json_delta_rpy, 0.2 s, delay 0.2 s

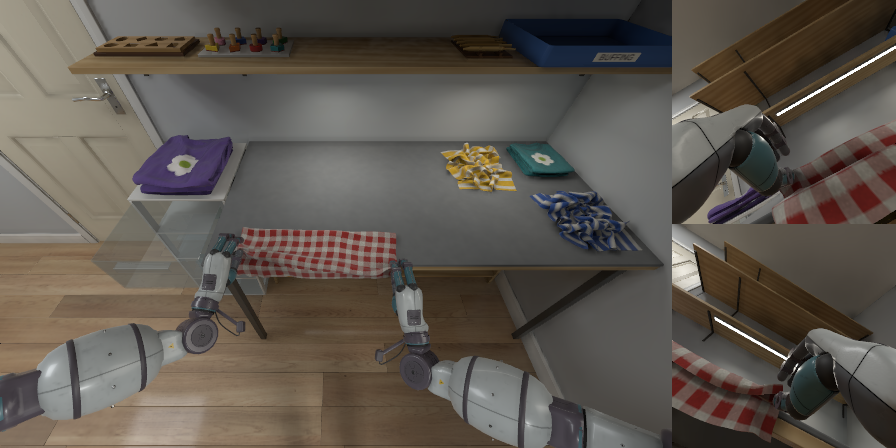R 564 -173 829, 98 8 -19, 19 1 98, 21, tips 21 37 153, 30 78 155, 6 78 154. L 628 294 851, 92 -10 -39, -39 3 -92, 23, tips 22 -38 153, 30 -81 154, 6 -81 154. Base. Head 0 49. Camera 161 0 1495, 66 0 -75, 0 -100 0

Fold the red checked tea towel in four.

{"right": {"position": {"x": -0.9, "y": -0.5, "z": -0.6}, "rotation": {"roll": 0.0, "pitch": -0.6, "yaw": 0.0}, "grip": 0.26}, "left": {"position": {"x": -2.7, "y": 0.6, "z": 1.2}, "rotation": {"roll": 0.0, "pitch": -0.3, "yaw": 0.0}, "grip": 0.26, "middle": {"middle_x": 0.1, "middle_y": 1.8, "middle_z": 0.4}}}
